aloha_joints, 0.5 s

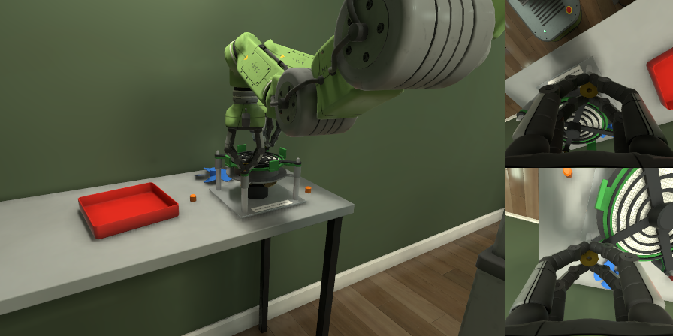R joints -14 26 31 46 132 131 45, 607 -66 959, 0 0 -100, -20 98 0, 0, tips 19 -6 145, 18 8 146, -18 6 146, -18 -7 146. L joints -13 -24 74 59 54 -140 -56, 456 109 960, 0 0 -100, 55 83 0, 0, tips 19 7 146, 18 -7 146, -18 -6 146, -18 7 146. Torso joints 797. Base. Camera -171 515 1205, 78 -53 -32, -56 -83 2
[-0.234, -0.419, 1.287, 1.033, 0.940, -2.443, -0.980, 0.00, 0.019, 0.007, 0.146, 0.018, -0.007, 0.146, -0.018, -0.006, 0.146, -0.018, 0.007, 0.146, -0.245, 0.459, 0.548, 0.811, 2.304, 2.290, 0.783, 0.00, 0.019, -0.006, 0.145, 0.018, 0.008, 0.146, -0.018, 0.006, 0.146, -0.018, -0.007, 0.146, 0.797, 0.000, 0.000, 0.000]

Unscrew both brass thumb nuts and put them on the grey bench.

[-0.235, -0.487, 1.429, 0.897, 0.856, -2.322, 0.032, 0.00, 0.018, -0.001, 0.143, 0.018, 0.004, 0.141, -0.018, 0.005, 0.141, -0.018, -0.004, 0.141, -0.246, 0.421, 0.672, 0.680, 2.351, 2.215, -0.244, 0.00, 0.018, 0.000, 0.143, 0.018, -0.005, 0.140, -0.018, -0.006, 0.140, -0.018, 0.006, 0.141, 0.801, 0.000, 0.000, 0.000]
